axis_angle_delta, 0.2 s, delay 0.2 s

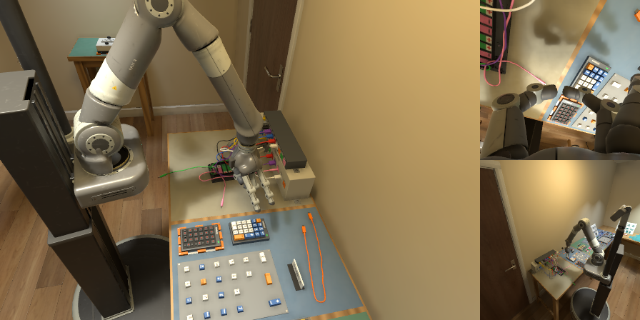R 482 -105 937, 0 -5 -100, 19 -98 5, 8, tips 0 -17 158, 30 124 157, 0 15 160, -30 124 157. Base. Camera 149 -727 1716, 33 66 -68, 92 -39 7

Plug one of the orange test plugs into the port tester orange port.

position: 2.8 -3.3 -0.1; rotation: 0.00 -0.01 1.00 38.1; gripper: 0.9; thumb: 0.0 0.0 0.0; index: 0.0 0.0 0.0; middle: 0.0 0.0 0.0; ring: 0.0 0.0 0.0
base: 0.0 0.0 0.0
